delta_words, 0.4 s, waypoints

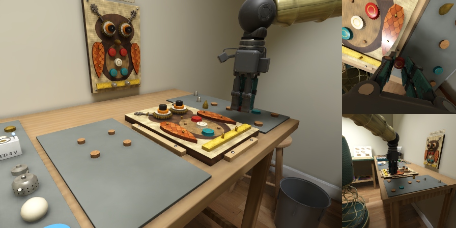R 213 157 544, 1 100 0, 61 0 79, 25. Camera 1008, 1 34 94, 100 -3 0

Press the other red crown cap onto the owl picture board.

R left 118 down 1 near 35 ccw 1 tipleft 1 close 11
